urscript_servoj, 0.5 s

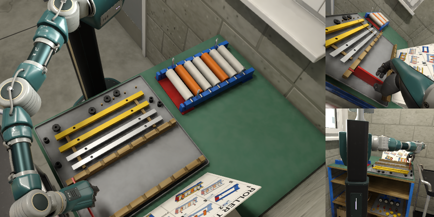R joints 76 72 -72 38 120 -97 -100, 459 -583 90, 0 0 -100, 37 93 0, 22, tips 15 29 125, 23 65 126, 6 65 125, -10 40 66, -22 39 60. Torso joints 637. Base. Camera 746 -657 1013, -25 45 -86, 83 55 5
servoj([1.3275, 1.2624, -1.2627, 0.6719, 2.0988, -1.6914, -1.7537])
rq_move(197)
set_thumb([0.015, 0.029, 0.125])
set_index([0.023, 0.065, 0.126])
set_middle([0.006, 0.065, 0.125])
set_ring([-0.010, 0.040, 0.066])
set_little([-0.022, 0.039, 0.060])
set_torso([0.637])
set_base([0.000, 0.000, 0.0000])

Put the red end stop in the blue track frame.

servoj([1.2958, 1.2675, -1.2579, 0.6854, 2.1109, -1.6575, -1.7591])
rq_move(251)
set_thumb([0.015, 0.039, 0.124])
set_index([0.023, 0.052, 0.125])
set_middle([0.006, 0.056, 0.125])
set_little([-0.021, 0.039, 0.060])
set_base([0.000, 0.000, 0.0001])
